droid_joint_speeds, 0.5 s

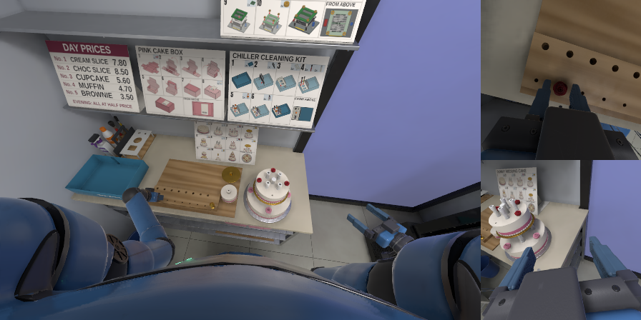R joints 78 -1 107 70 -111 -80, 331 -464 292, 81 42 -41, 46 -89 0, 94. L joints 47 7 77 15 -70 -48, 427 506 57, 34 1 -94, 3 -100 0, 35. Torso joints 845. Base. Camera 102 5 940, 58 4 -82, 7 -100 0

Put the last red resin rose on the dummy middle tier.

[0.00, 0.00, 0.00, 0.00, 0.00, 0.00, 0.00, 0.00, 0.01, -0.08, 0.01, 0.06, -0.02, 1.00, 0.000, 0.000, 0.000, 0.000]
